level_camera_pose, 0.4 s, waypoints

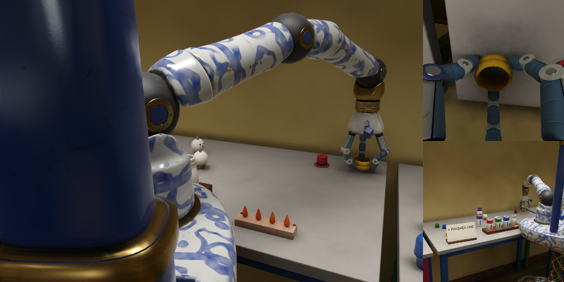R 412 366 869, 3 100 1, -64 1 77, 43, tips 0 -29 146, 25 15 147, -27 15 146. Base. Camera 392, -1 31 95, 100 4 0
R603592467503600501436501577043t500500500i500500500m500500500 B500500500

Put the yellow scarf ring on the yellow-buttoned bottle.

R603589467503600501436501577027t500515494i481489490m520488491
